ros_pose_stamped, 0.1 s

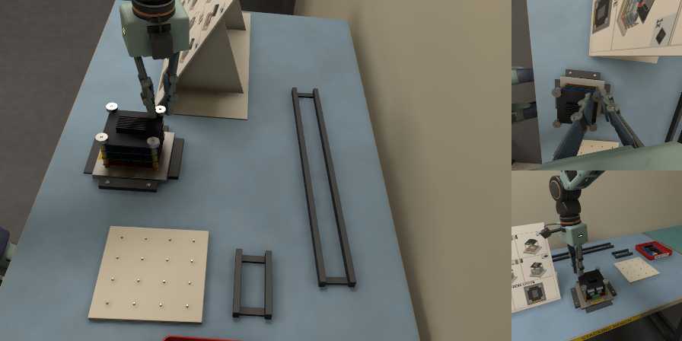R 463 182 99, 0 0 -100, 93 36 0, 18. Base. Camera 585 -499 675, 6 68 -73, 100 1 9
pose: {position: {x: 0.4629, y: 0.1822, z: 0.0990}, orientation: {x: -0.567, y: -0.824, z: 0.001, w: 0.001}}
gripper: {position: 0.0183}
base: {forward: 0.0000, left: 0.0000, turn_left: 0.000}

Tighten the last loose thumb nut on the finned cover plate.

pose: {position: {x: 0.4628, y: 0.1823, z: 0.0991}, orientation: {x: -0.744, y: -0.669, z: 0.002, w: -0.003}}
gripper: {position: 0.0125}
base: {forward: 0.0000, left: 0.0001, turn_left: 0.000}
